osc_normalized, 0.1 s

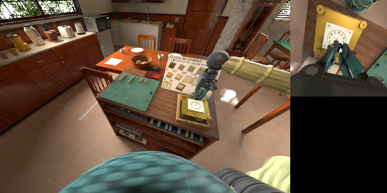R 523 -393 172, 0 0 -100, 39 92 0, 13. Base. Camera 130 -11 609, 70 -8 -71, -11 -99 0

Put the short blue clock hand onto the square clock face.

[-0.005, -0.017, -0.049, 0.000, 0.000, 0.000, 0.83, 0.000, 0.000, 0.000]
